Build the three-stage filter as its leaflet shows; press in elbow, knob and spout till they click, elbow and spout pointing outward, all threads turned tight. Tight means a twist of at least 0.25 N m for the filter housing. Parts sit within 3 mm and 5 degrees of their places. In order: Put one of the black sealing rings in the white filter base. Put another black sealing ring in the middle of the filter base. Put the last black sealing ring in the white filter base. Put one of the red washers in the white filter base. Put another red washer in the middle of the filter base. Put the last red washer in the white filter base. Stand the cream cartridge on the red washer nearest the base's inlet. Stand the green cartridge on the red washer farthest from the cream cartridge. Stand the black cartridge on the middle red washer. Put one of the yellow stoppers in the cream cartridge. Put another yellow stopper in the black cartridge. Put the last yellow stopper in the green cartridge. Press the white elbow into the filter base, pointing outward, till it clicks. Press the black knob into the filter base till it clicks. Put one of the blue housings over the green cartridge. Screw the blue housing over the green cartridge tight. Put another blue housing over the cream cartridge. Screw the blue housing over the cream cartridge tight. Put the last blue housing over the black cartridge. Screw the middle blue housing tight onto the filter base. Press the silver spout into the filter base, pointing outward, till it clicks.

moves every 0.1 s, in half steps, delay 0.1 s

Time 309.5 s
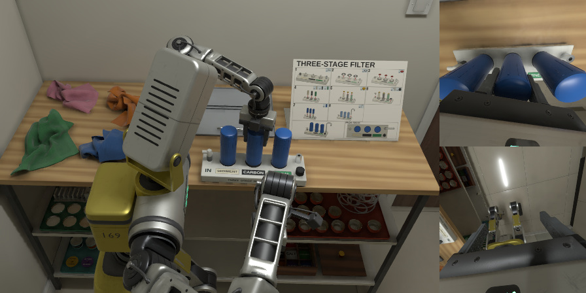C544 R534707380500600500497500400110e510665313 L538738505500600500591500459055e477677543

L498500501500600500500
L498500501500608500500
L498500501500610500500
L498500501500610500500
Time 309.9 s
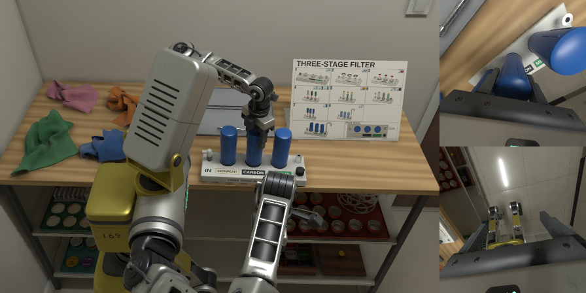C544 R534707380500600500497500400110e510665313 L538738504500600500540500409055e478682545

L498500501500612500500
L498500501498612501500
L498500501498610501500
L498500501498610501500
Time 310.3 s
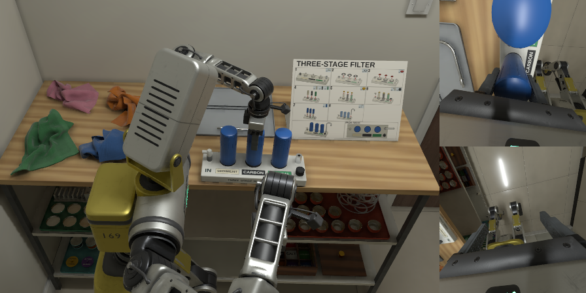C544 R534707380500600500497500400110e510665313 L538738504500600500460500408055e479685545

L498500501498612501500
L498500501498612501500
L498500501498610501500
L500500503498610501500
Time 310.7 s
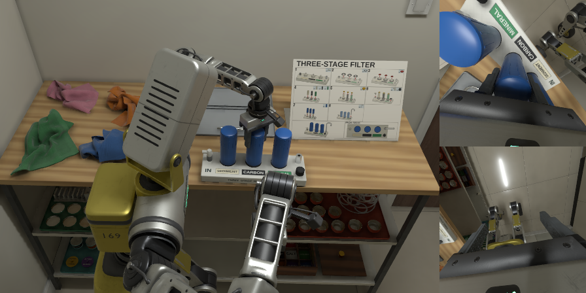C544 R534707380500600500497500400110e510665313 L538739504500600500406500467055e479688546

L500500503498610501500
L500500503498612501500
L500500503498612501500
L500500503498610501500
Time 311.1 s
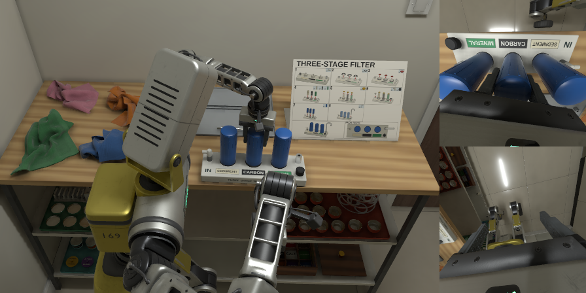C544 R533707380500600500497500400110e510665313 L538739504500600500412500547055e479690546

L500500503498610501500
L500500503500610500500
L501500502500610500500
L501500502500612500500
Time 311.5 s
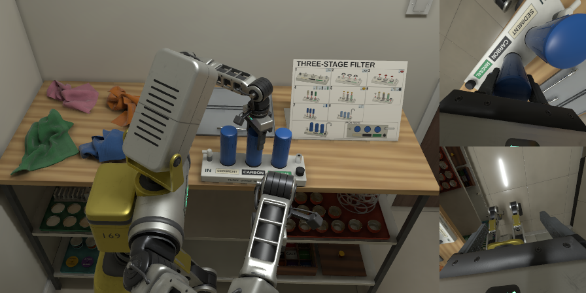C544 R534707380500600500497500400110e510665313 L538739504500600500474500596055e479691547

L501500502500604500500
L501500502500566500500
hold
hold
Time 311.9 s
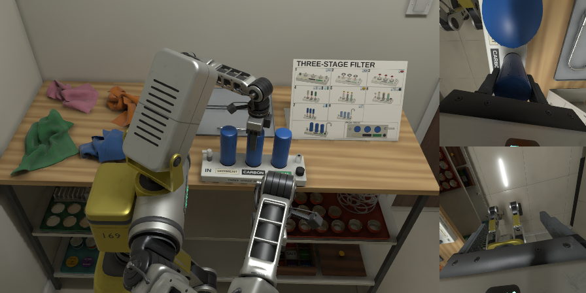C544 R533707380500600500497500400110e510665313 L538739504500600500533500594055e479691547

hold
L501500502500500500511
hold
hold
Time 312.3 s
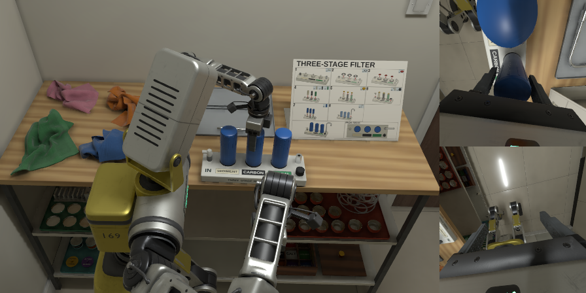C544 R534707380500600500497500400110e510665313 L538739505500600500533500594066e479691547

hold
L499500498500488500500
L500500500500466500500e504506499
L500500500500436500500
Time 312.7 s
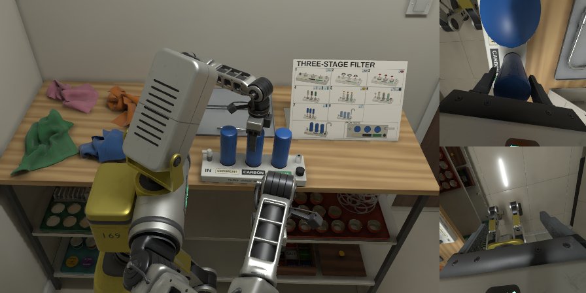C544 R533707380500600500497500400110e510665313 L538739505500600500522500597066e480692547

L500500500498408501500
L500500500500394500500
L500500500501388502500
L500500500500388500500
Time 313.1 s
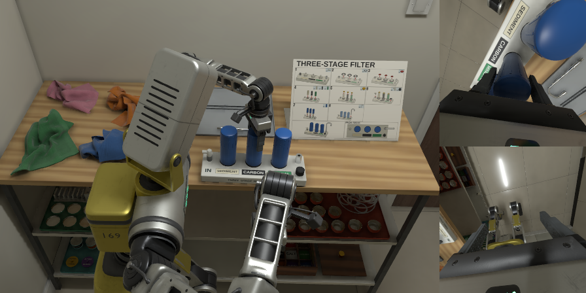C544 R533707380500600500497500400110e510665313 L538739505499600500451500587066e480690546

L500500500500388500500
L499500498500388500500
L500500500500388500500
L500500500500388500500e500500500
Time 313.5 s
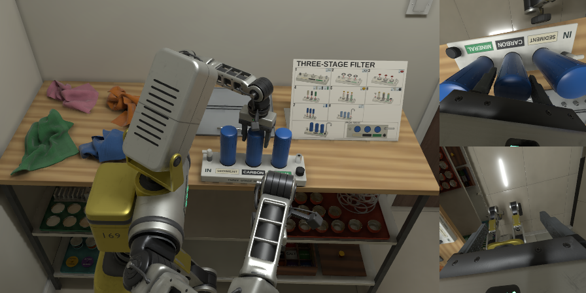C544 R534707380500600500497500400110e510665313 L538739505500600500402500522066e479689546

L500500500500388500500
L500500500500388500500
L500500500500388500500
L500500500500388500500
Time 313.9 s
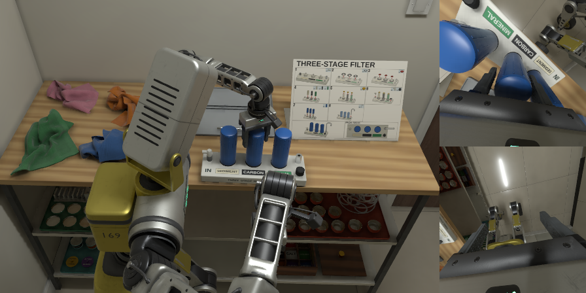C544 R534707380500600500497500400110e510665313 L538739505500600500418500443066e479688546

L500500500500388500500
L500500500501388502500
L500500500501388502500
L500500500500386500500e498490497
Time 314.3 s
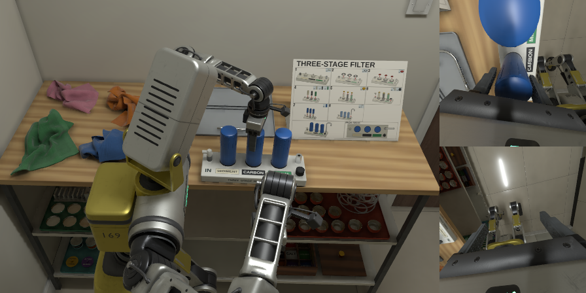C544 R534707380500600500497500400110e510665313 L538739505499600500487500401066e478684545

L500500500500386500500
L500500500500388500500
L500498500502388499500
L500500500500388500500
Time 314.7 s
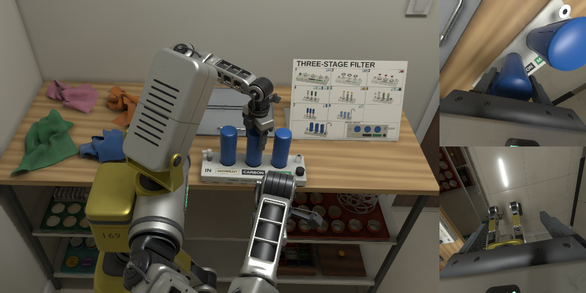C544 R534707380500600500497500400110e510665313 L538739505500600500566500424066e477680544

L500500500500388500500
L500500500500414500500
L499500498500458500500
L500500500
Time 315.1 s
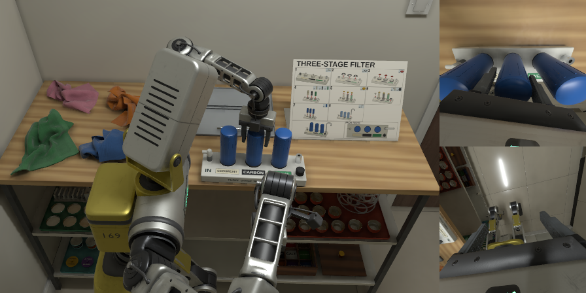C544 R533707380500600500497500400110e510665313 L538739504500600500597500475066e477675543

hold
hold
L500500500500500500484
hold
hold
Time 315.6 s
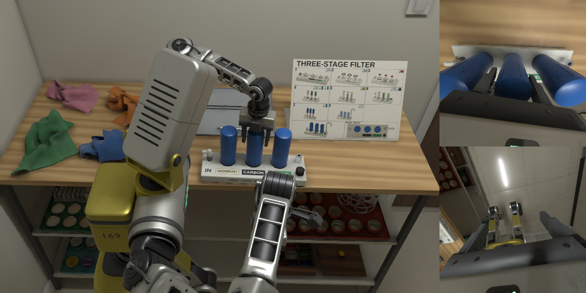C544 R534707380500600500497500400110e510665313 L538739505500600500597500475054e477675542

hold
L500500500501512502500
L500500500500534500500
L500500500500564500500
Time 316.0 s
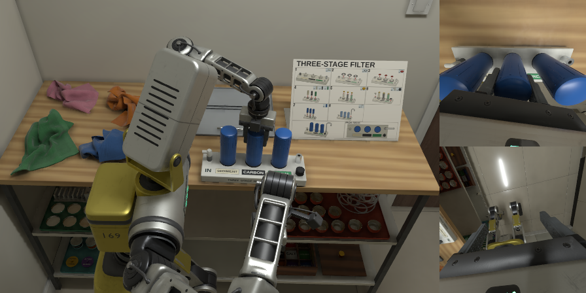C544 R534707380500600500497500400110e510665313 L538739505500600500593500464055e477676543

L498500501500590500500e504530509
L498500501500606500500
L498500501500612500500
L498500501500612500500
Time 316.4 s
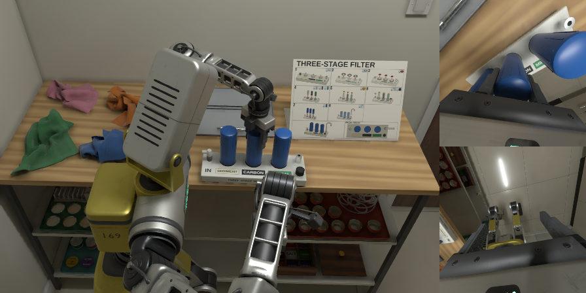C544 R534707380500600500497500400110e510665313 L538739504500600500545500411055e478682545

L498500501500612500500
L498500501500612500500
L498500501500612500500
L498500501500612500500
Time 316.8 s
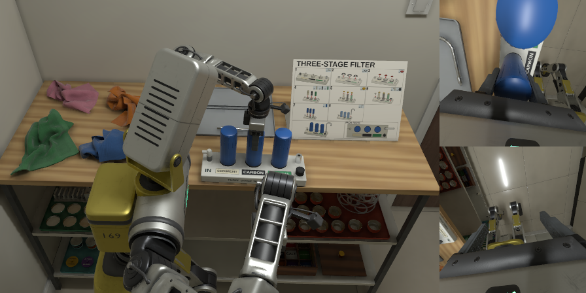C544 R534707380500600500497500400110e510665313 L538739504500600500464500407055e479685545

L498500501500612500500
L498500501500612500500
L500500503500612500500
L500500503498612501500
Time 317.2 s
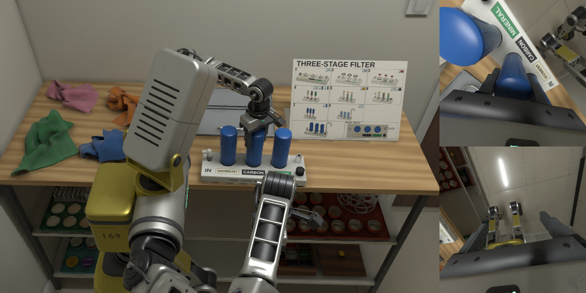C544 R534707380500600500497500400110e510665313 L538739504500600500407500463055e479687546

L500500503498612501500
L500500503498610501500
L500500503498610501500
L500500503498612501500
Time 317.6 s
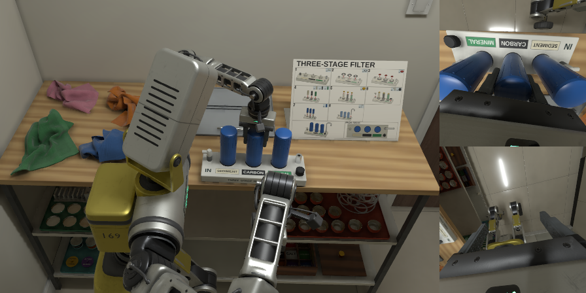C544 R533707380500600500497500400110e510665313 L538739504500600500410500543055e479689546

L500500503500612500500
L500500503500612500500
L501500502500612500500
L501500502500588500500
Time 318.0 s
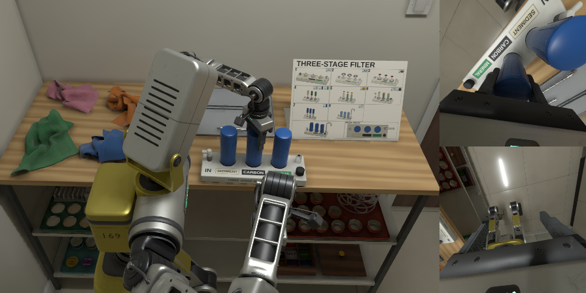C544 R534707380500600500497500400110e510665313 L538739504500600500470500595055e479690546

L501500502500546500500
hold
hold
L498500501500526500500
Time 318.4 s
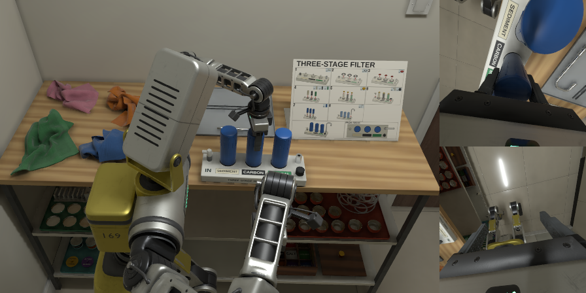C544 R534707380500600500497500400110e510665313 L538739504500600500489500599056e480690546

L498500501500546500500
L500500500500536500504
hold
hold
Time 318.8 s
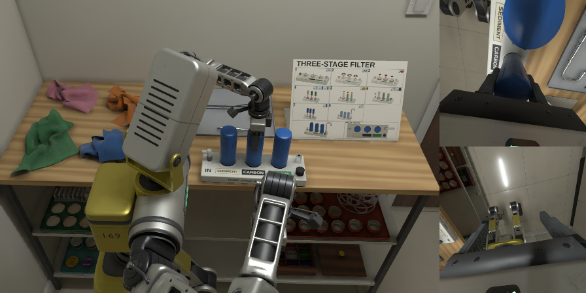C544 R533707380500600500497500400110e510665313 L538739504500600500509500600055e480690546

hold
hold
L500500500500504500513
hold
hold
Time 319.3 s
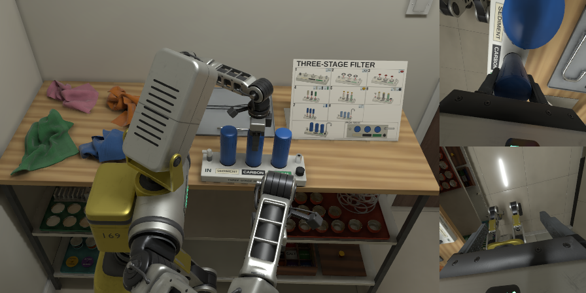C544 R534707380500600500497500400110e510665313 L538739504500600500510500600067e480690546

hold
L500490500e501508502
L500472500e498496501
L498446501
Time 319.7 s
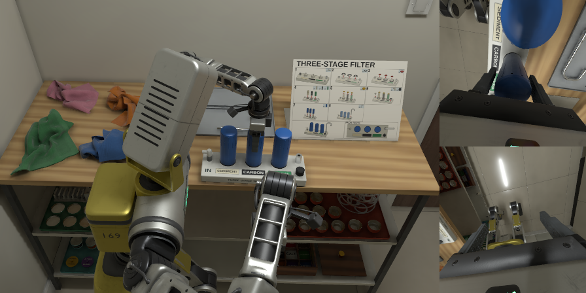C544 R534707380500600500497500400110e510665313 L538738504500600500511500599067e480690546

L500418500
L502412503500498500500
L506422511499492498500
L512448526499480496500
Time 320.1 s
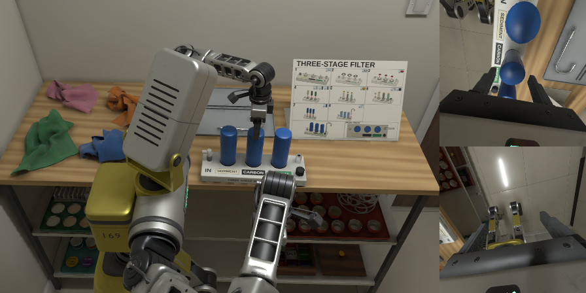C544 R533707380500600500497500400110e510665313 L538721505500600500510500600067e479681544

L521474544500466493500
L529500558500450490500
L535514567502438486500
L533522565506432485500
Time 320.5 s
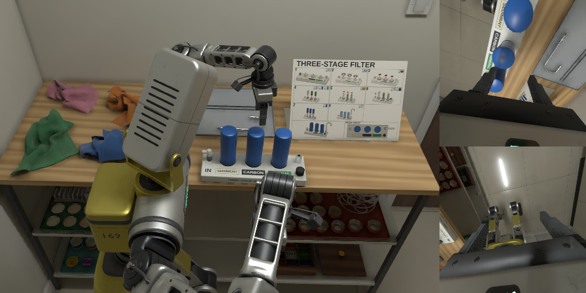C544 R533707380500600500497500400110e510665313 L543717515506600501480501598067e478685546

L529526563509428486500
L527526560509428486500
L526526558510428487500
L522524556513428488500e504498499
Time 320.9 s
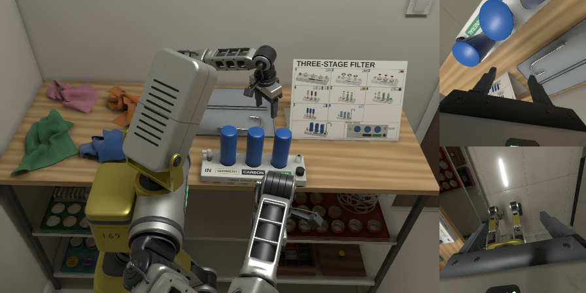C544 R533707380500600500497500400110e510665313 L549722529514598512433500574067e478690547

L518524554516428491500e512486496
L514526552515430494500e512472493
L510528550515430494500
L505528546516432495500
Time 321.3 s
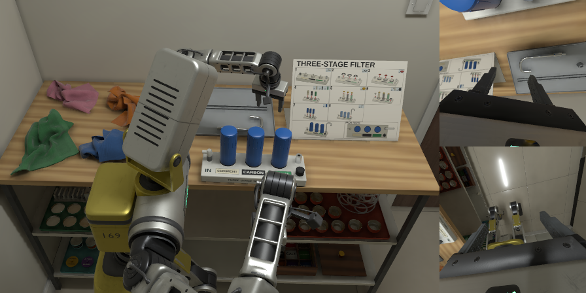C544 R534707380500600500497500400110e510665313 L553728540508595529404499530067e480684545

L499526543516436498500
L496526538514440499500
L492526533513446500500
L489526528511450502500
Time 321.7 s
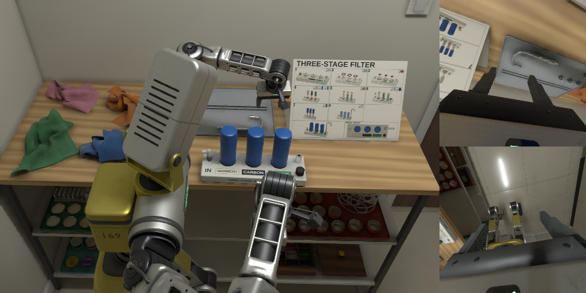C544 R534707380500600500497500400110e510665313 L552734549493591540402500483067e487677542

L484526525511450504500
L478528521509448506500
L472530519510446507500
L464532515512444509500
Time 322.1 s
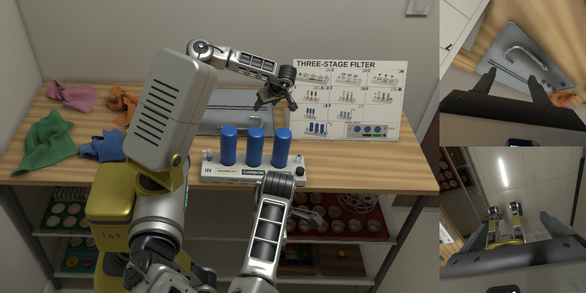C544 R534707380500600500497500400110e510665313 L548740555474588540415499447067e494675539

L454534509512440509500e522516499
L447538502510436510500
L439542498508432514500
L435542496506432515500
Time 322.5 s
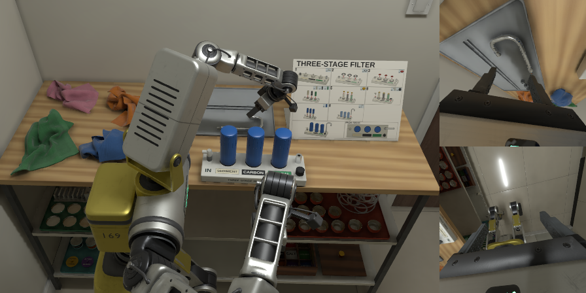C544 R533707380500600500497500400110e510665313 L538748556450582529448499414067e498679539

L434544495505434514500e505516504
L441542494504446512500
L455534496502464509500
L470524500501480504500
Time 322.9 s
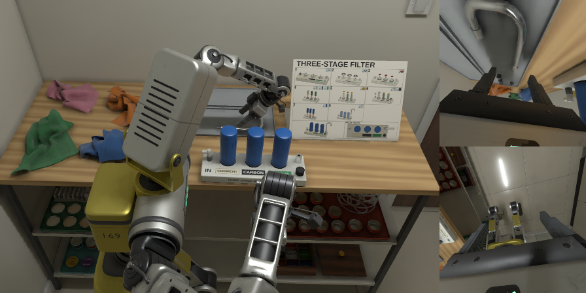C544 R534707380500600500497500400110e510665313 L525757555434575507490500401067e497683540

L487510500501492502500
L497502500500498500500
hold
hold
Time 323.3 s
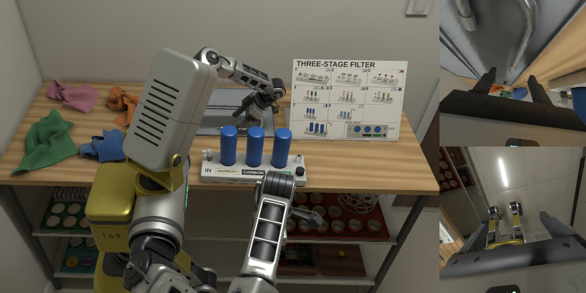C544 R534707380500600500497500400110e510665313 L522759555433574502496500400067e497684541

hold
hold
L500500500500500500460
L500500500500500500460
L500500500500500500464
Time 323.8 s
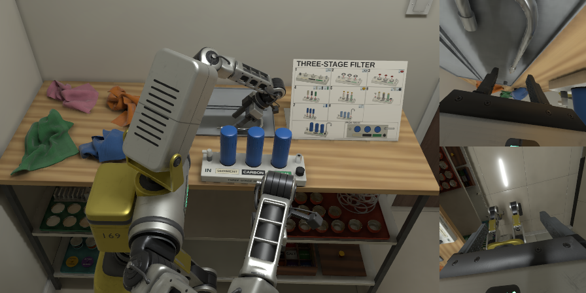C544 R534707380500600500497500400110e510665313 L522759555433574502496500400029e497684541

hold
L498502501
L486508501500502500500
L470516500
